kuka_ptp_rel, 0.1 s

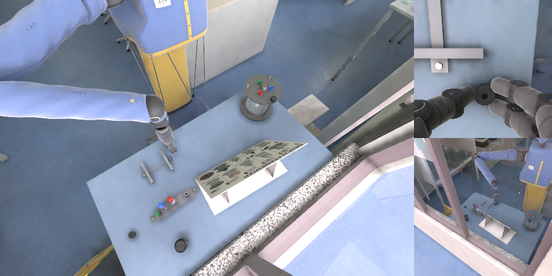R joints 99 55 -125 129 -65 -13 -19, 538 -316 25, 0 0 -100, -100 4 0, 19, tips 0 -22 177, 15 20 178, -15 19 178. Torso joints 790. Base. Camera 962 -373 922, -35 24 -90, 55 83 0

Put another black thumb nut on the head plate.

PTP_REL {A1 0.74, A2 0.19, A3 0.41, A4 0.52, A5 -0.72, A6 0.73, A7 0.21}
GRIP(0.0)
SET_thumb({thumb_x 0.0, thumb_y 4.9, thumb_z -2.6})
SET_index({index_x 0.0, index_y -3.9, index_z -1.6})
SET_middle({middle_x 0.0, middle_y -3.7, middle_z -1.5})
